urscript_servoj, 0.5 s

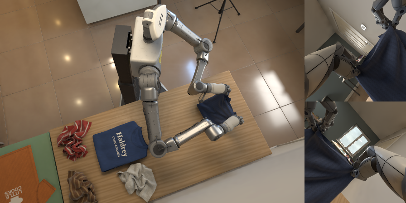R joints 12 68 -19 116 58 -16 -4, 663 -360 1059, 63 23 -75, 54 56 63, 0, tips 17 40 135, 27 53 135, 7 54 136, -11 51 131. L joints 66 0 -82 93 -14 -112 83, 593 -171 1056, 62 23 -75, -78 8 -62, 2, tips 16 -38 135, 27 -55 136, 6 -58 137, -11 -52 132. Torso joints 781. Base. Camera 142 -770 2459, -3 33 -94, 100 9 0
servoj([0.2142, 1.1907, -0.3337, 2.0236, 1.0183, -0.2826, -0.0613]) # right
rq_move(255) # right
set_thumb([0.017, 0.040, 0.135]) # right
set_index([0.027, 0.053, 0.135]) # right
set_middle([0.007, 0.054, 0.136]) # right
set_ring([-0.011, 0.051, 0.131]) # right
servoj([1.1473, 0.0022, -1.4278, 1.6244, -0.2386, -1.9468, 1.4434]) # left
rq_move(250) # left
set_thumb([0.016, -0.038, 0.135]) # left
set_index([0.027, -0.055, 0.136]) # left
set_middle([0.006, -0.058, 0.137]) # left
set_ring([-0.011, -0.052, 0.132]) # left
set_torso([0.781])
set_base([0.000, 0.000, 0.0000])

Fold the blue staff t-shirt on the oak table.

servoj([0.1537, 1.1679, -0.2610, 2.0589, 0.9645, -0.2778, -0.0324]) # right
set_thumb([0.019, 0.063, 0.126]) # right
set_index([0.022, 0.040, 0.130]) # right
set_middle([0.006, 0.046, 0.132]) # right
servoj([1.1775, 0.0093, -1.4495, 1.6512, -0.2459, -1.9627, 1.4415]) # left
rq_move(255) # left
set_thumb([0.019, -0.062, 0.126]) # left
set_index([0.022, -0.040, 0.130]) # left
set_middle([0.005, -0.047, 0.132]) # left
set_ring([-0.011, -0.051, 0.131]) # left
set_base([0.000, 0.000, 0.0002])
